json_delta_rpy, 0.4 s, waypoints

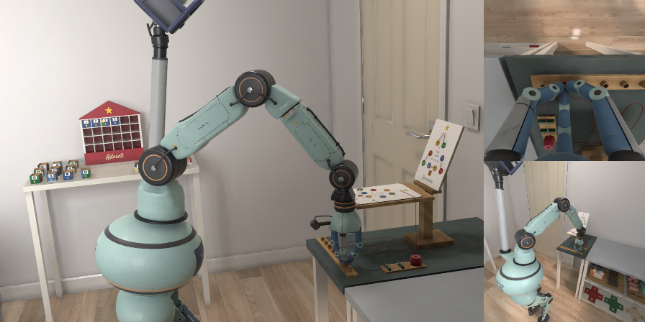R 495 -163 833, 0 0 -100, 35 94 0, 3, tips 0 -8 147, 10 5 147, -8 5 147. Base. Camera 228 -1695 1517, -1 97 -24, 100 -1 -7

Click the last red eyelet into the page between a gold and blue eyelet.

{"arm": {"position": {"x": 0.0, "y": 0.0, "z": 3.0}, "rotation": {"roll": 0.0, "pitch": 0.1, "yaw": 0.0}, "grip": 0.00, "thumb": {"thumb_x": 0.0, "thumb_y": 9.5, "thumb_z": -5.4}, "index": {"index_x": -12.6, "index_y": -6.6, "index_z": -7.1}, "middle": {"middle_x": 12.3, "middle_y": -6.6, "middle_z": -7.5}}, "base": {"forward": 0.0, "left": 0.2, "turn_left": 0.0}}
